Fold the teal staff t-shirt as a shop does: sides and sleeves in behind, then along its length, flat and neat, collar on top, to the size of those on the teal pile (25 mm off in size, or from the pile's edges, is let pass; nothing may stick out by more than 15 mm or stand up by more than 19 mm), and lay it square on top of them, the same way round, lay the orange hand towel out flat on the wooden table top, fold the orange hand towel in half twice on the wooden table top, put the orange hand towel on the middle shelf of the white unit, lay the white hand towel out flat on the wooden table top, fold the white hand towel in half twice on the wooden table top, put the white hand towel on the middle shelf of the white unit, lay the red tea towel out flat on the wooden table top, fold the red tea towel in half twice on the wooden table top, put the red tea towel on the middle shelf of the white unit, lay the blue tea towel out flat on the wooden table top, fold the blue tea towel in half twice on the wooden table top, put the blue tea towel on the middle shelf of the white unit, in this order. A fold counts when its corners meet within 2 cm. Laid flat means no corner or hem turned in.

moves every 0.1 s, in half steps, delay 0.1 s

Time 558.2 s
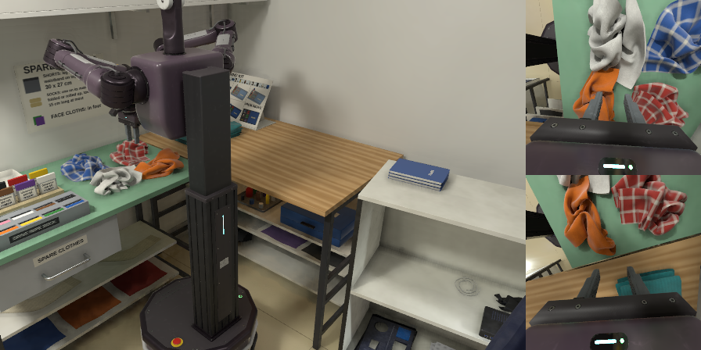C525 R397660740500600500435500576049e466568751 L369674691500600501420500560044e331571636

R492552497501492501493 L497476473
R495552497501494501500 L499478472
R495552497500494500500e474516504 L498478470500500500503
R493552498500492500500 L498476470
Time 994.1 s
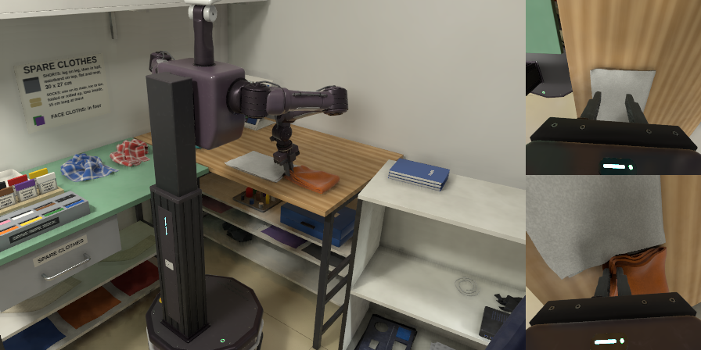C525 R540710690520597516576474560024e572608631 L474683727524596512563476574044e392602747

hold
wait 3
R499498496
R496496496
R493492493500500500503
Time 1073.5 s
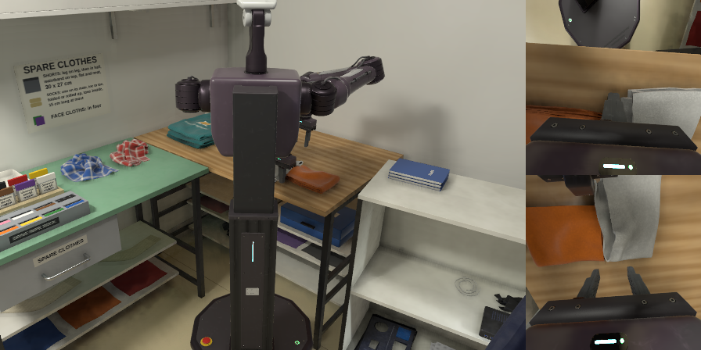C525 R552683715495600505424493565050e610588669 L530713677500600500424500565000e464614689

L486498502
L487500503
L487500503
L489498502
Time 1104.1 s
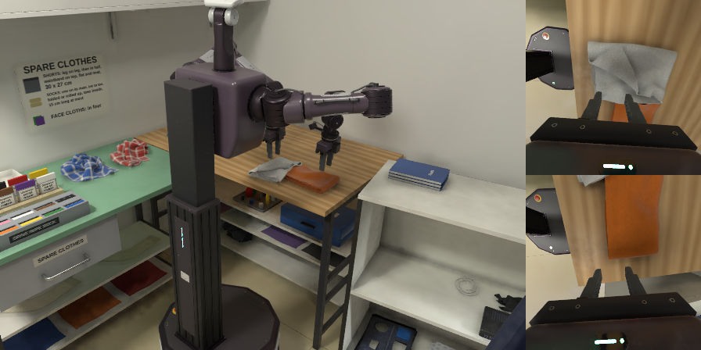C525 R573684654497599513564491577042e594593577 L521688692505600505564493577042e465581724

hold
L494502502500494500500
L490504509500486500500
L485506513499478501500
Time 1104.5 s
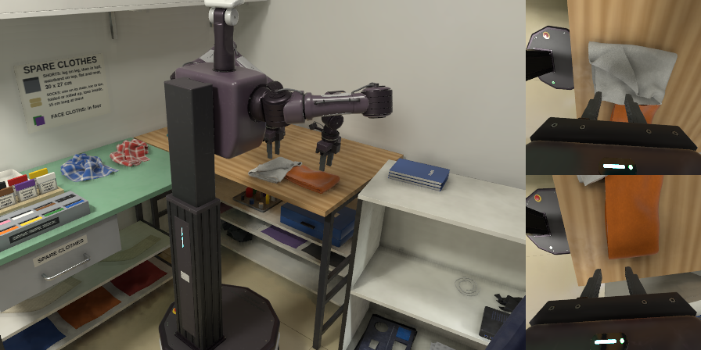C525 R573684654497599514564491577042e594593577 L521689693504600506560493580042e465582724

L484506515497474500500
L482508516497472500500
L481508517497470500500
L482508519497470500500
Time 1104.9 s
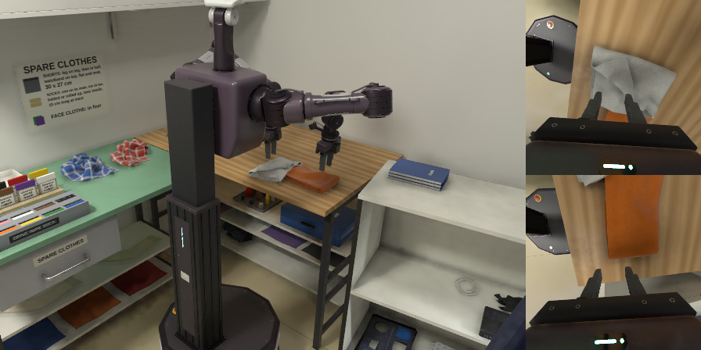C525 R573684654497599513564491577042e594593577 L517691697503600504539495592042e460585727

L482508516499472501500
L482508516500472500500
L483508517499470499500e486506505
L482508516497470500500
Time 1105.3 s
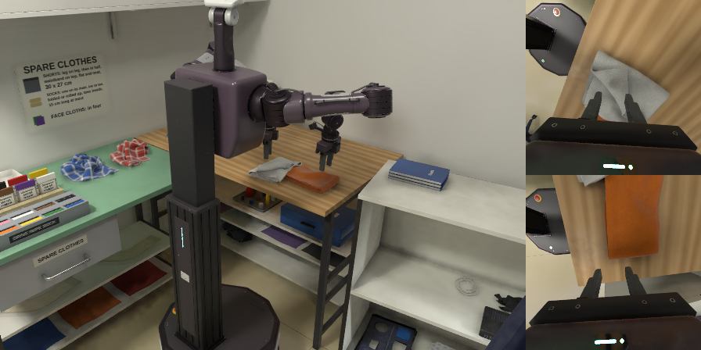C525 R573684654497599513564491577042e594593577 L514693700502600503520496598042e456587729

L482508516497472500500
L481510517499472501500
L482508519499470501500
L483508517497470500500
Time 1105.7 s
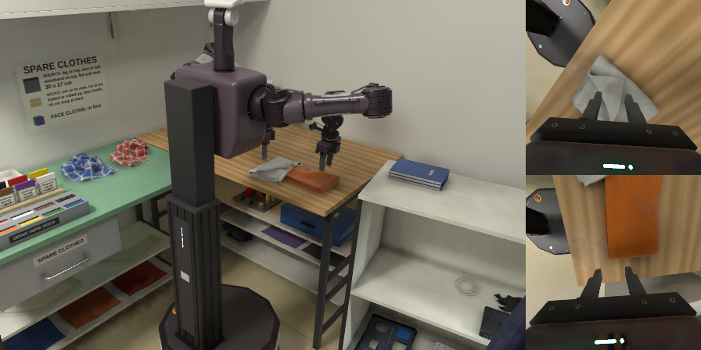C525 R573684654497599513564491577042e594593577 L510695705501600502495498600042e452589730

L482508516497472500500
L482508516499472501500
L482508516499472501500
L485506513499478499500
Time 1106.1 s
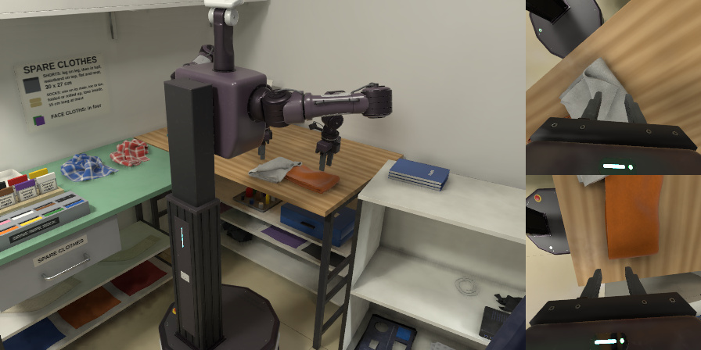C525 R573684654497599513564491577042e594593577 L507697708500600500474500597042e447592732

L490504509499484499500
L493502504500492500500
hold
hold
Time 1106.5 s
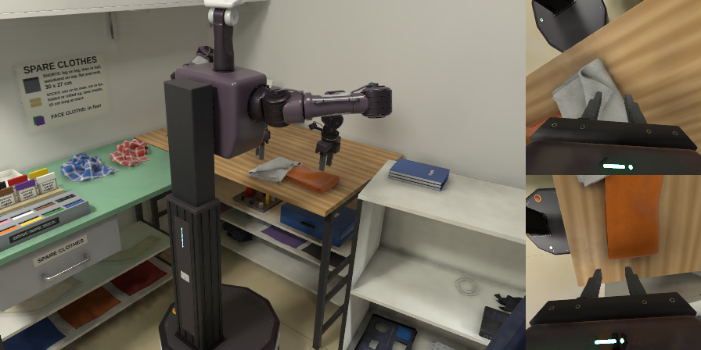C525 R573684654497599513564491577042e594593577 L506698709500600500469500595042e445593732

L499498499500500500500
L499500499
L500510497500498500500e510500499
L502522496500496500500
L502528496500496500500
L500530497500496500500
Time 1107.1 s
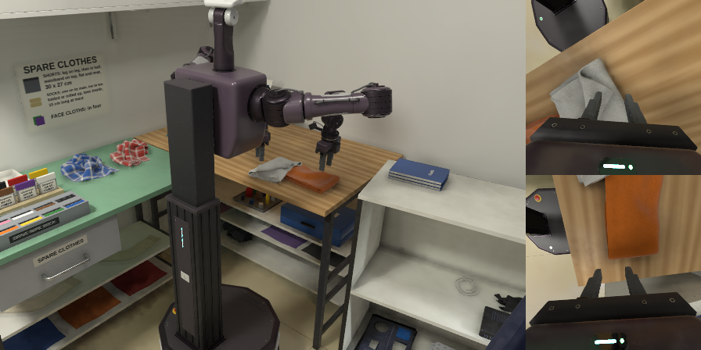C525 R573684654498599513564491577042e594593577 L506701709500600500467500594042e447594732

L499528499
L499522499
L497514497
L497508497500500500493
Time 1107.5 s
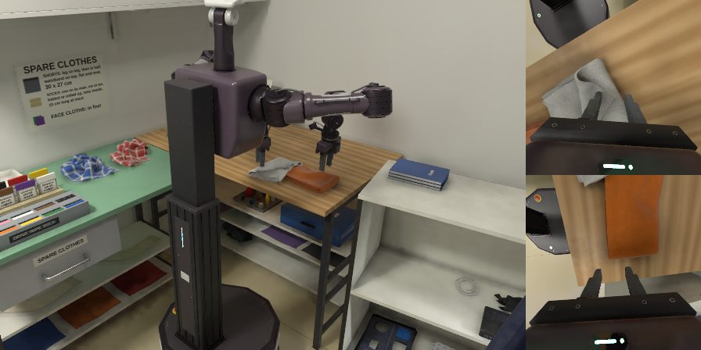C525 R573684654498599513564491577042e594593577 L506707708500600500466500594042e449597732

L499502496
L500500494500500500486
L501498492
L501500492501500499481
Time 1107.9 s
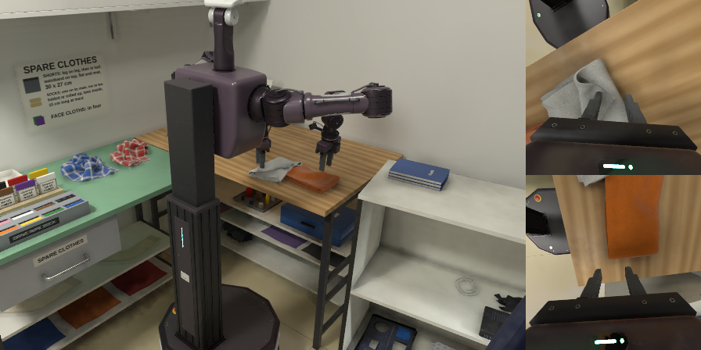C525 R573684654498599513564491577042e594593577 L507708708500600500466500594034e450598732

L501500492
L499498493500500500494
L500498494
L500500494500500500496
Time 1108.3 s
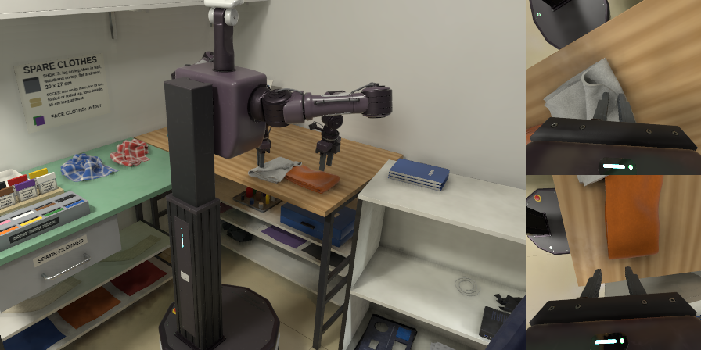C525 R573684654498599513564491577042e594593577 L507708706500600500466500594016e450598732

L500500494
L500498494500500500494
L500498494499500499494
L499498493
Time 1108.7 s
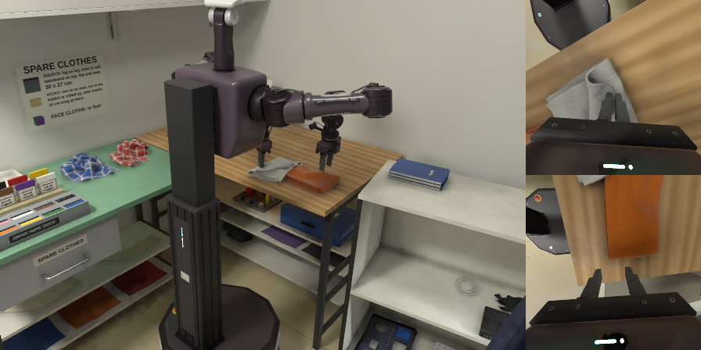C525 R573684654497599513564491577042e594593577 L508708705500600500466500594004e451598732

hold
L499500499
hold
hold
hold
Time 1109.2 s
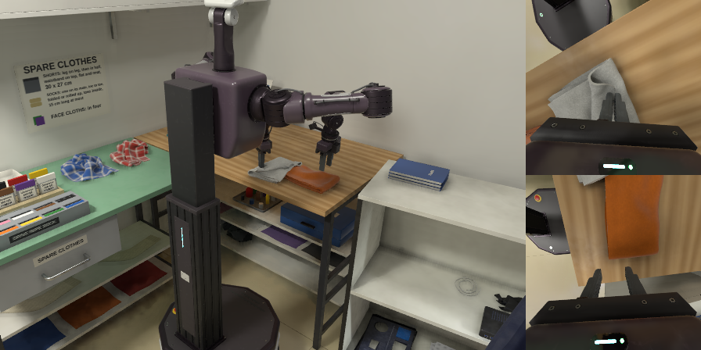C525 R573684654497599513564491577042e594593577 L508708704500600500466501594004e451599732

L499492499
L499486499
L499480496
L500476494500502500500e507482496
L501476492
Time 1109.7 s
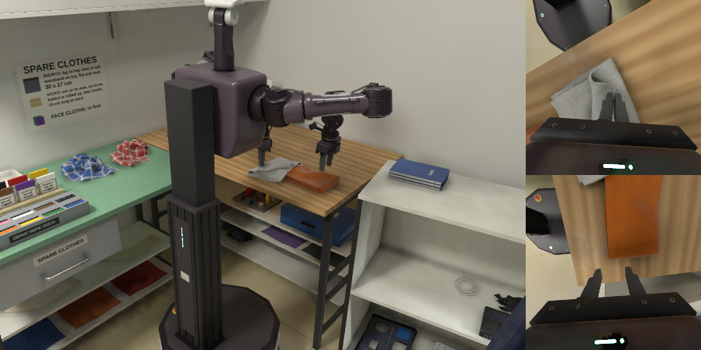C525 R573684654498599513564491577042e594593577 L508704704500600500466501594004e451596732

L503476489501502501500
L505474488504502502500
L508474485506504500500
L511474479507504502500
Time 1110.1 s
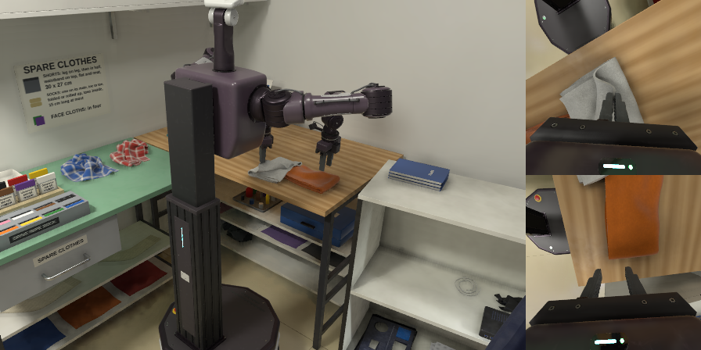C525 R573684654497599513564491577042e594593577 L509699702500600502468498595004e453593731

L517472474508504503500
L519476473507504505500
L519480470507504505500
L519488470508504503500
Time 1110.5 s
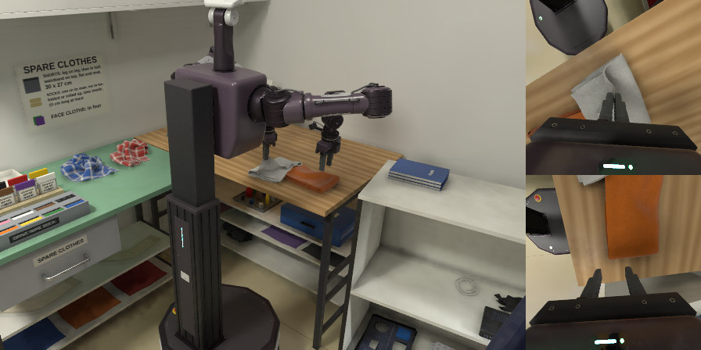C525 R573684654497599513564491577042e594593577 L514693695497600508471492595004e463590727

L517498471508506501500
L517506471508506501500
L517512471508506503500
L517518471508506503500e554508468
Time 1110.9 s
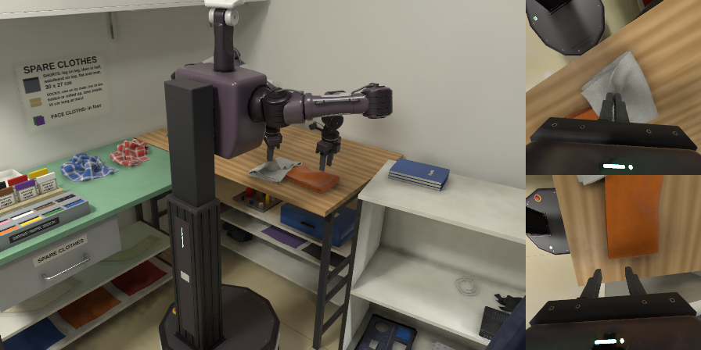C525 R573684654498599513564491577042e594593577 L519694689495599514476485596004e473591722

L516520473510506502500e550506466
L513518475508506501500
L510518481506504500500
L508518485503504500500
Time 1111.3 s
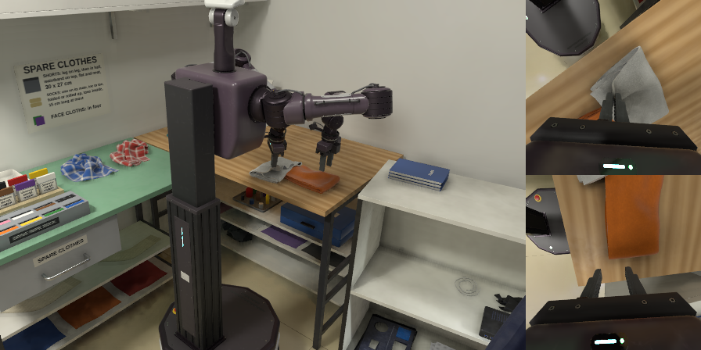C525 R573684654497599514564491577042e594593577 L522698684495598520480479596003e483593715

L505520485503504500500
L505520488
L503520489503502500500
L503514492503504500500
